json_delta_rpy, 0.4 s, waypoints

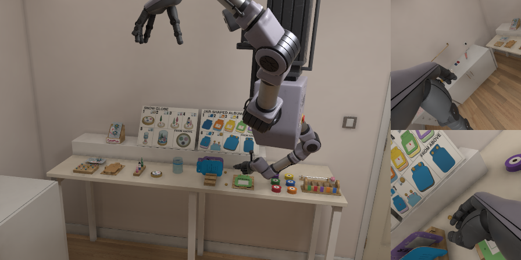R 295 -515 967, 94 -8 -33, -20 -91 -36, 12, tips 15 33 124, 22 60 125, 5 60 125, -11 40 66, -27 38 59. L 293 483 1753, 0 0 -100, -100 0 0, 96, tips 15 12 123, 26 -105 124, 5 -106 125, -16 -106 122, -40 -102 103. Base. Camera -166 1358 1783, 35 -89 -29, -93 -37 2

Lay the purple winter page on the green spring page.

{"right": {"position": {"x": 47.4, "y": -17.8, "z": -4.3}, "rotation": {"roll": -18.3, "pitch": 10.0, "yaw": 17.3}, "grip": 0.13, "thumb": {"thumb_x": 0.1, "thumb_y": 0.3, "thumb_z": 0.1}, "index": {"index_x": -0.2, "index_y": 0.0, "index_z": 0.0}, "middle": {"middle_x": 0.0, "middle_y": 0.1, "middle_z": 0.1}, "ring": {"ring_x": -0.1, "ring_y": -0.2, "ring_z": -0.8}, "little": {"little_x": -0.1, "little_y": 0.1, "little_z": -0.2}}, "base": {"forward": 0.0, "left": -0.1, "turn_left": 0.0}}
